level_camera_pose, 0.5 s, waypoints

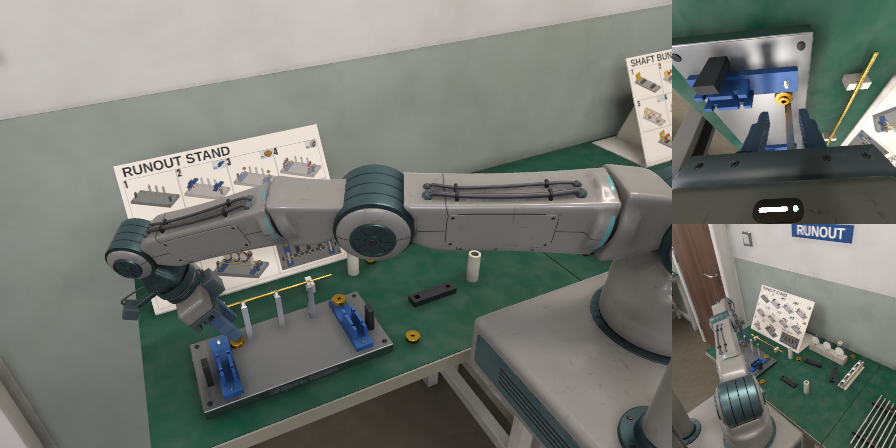R -216 600 615, 43 89 17, -38 0 92, 37. Base. Camera 668, -3 55 84, 100 6 0
R446650404543589517462500592037 B500500500

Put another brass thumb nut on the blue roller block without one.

R446658404543589517462501592037
